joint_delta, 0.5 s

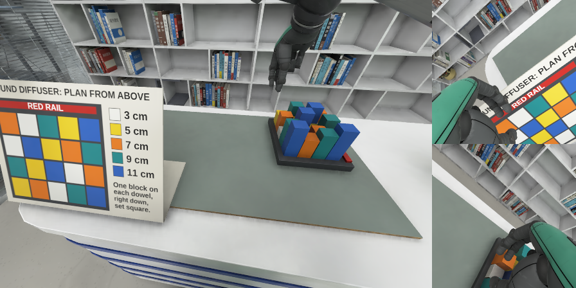R joints 124 37 -79 81 74 -91 48, 663 -164 239, -10 0 -100, 99 -11 -10, 31, tips 15 24 125, 24 70 126, 6 70 125, -10 40 66, -22 40 59. L joints 144 74 -85 88 96 -102 8, 511 415 318, -18 1 -98, -97 15 18, 24, tips 16 -29 123, 23 -68 125, 6 -68 125, -10 -40 66, -21 -39 59. Torso joints 98. Base. Head 0 22. Camera 242 0 392, 75 0 -66, 0 -100 0

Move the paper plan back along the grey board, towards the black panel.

R543343511451540416607501t500500500i500500500m500500500r500500500l500499501 L460329468163451516332508t500506501i500498500m500498501r500500501l500500501 T501 B500500500
